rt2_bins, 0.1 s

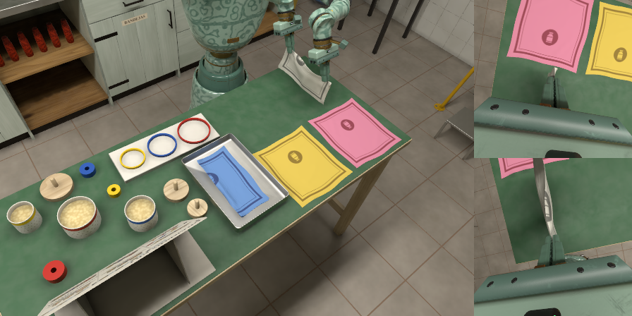R 439 139 985, 40 10 -91, 25 -97 0, 2. L 637 190 985, 41 10 -91, 25 -97 1, 2. Base. Camera 1523 -559 1905, -55 25 -80, 36 93 5

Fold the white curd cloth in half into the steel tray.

0 128 128 128 128 128 128 255 128 128 128 128 128 128 254 132 123 128
